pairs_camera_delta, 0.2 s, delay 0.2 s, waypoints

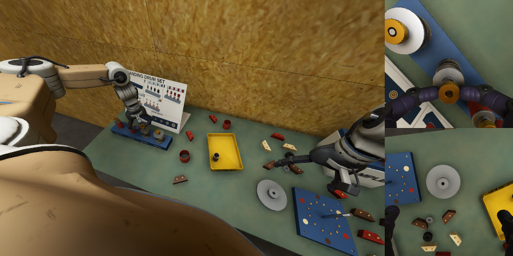R 339 144 391, 0 62 78, -88 -37 29, 126, tips 0 -74 146, 0 74 147. L -269 -2 701, 0 62 78, -84 42 -34, 20, tips 0 19 130, 0 -18 131. Base. Head 28 51. Camera 658, 0 -62 -78

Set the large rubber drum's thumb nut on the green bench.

R: position x=+0 y=+0 z=+0 rotation rx=+0.1 ry=+0.0 rz=+0.0 | L: position x=-2 y=-3 z=-25 rotation rx=+0.0 ry=+0.1 rz=+0.1 grip=-14 thumb thumb_x=+0 thumb_y=-5 thumb_z=-2 index index_x=+0 index_y=+11 index_z=-6 | base forward=+0 left=-1 turn_left=+0.0
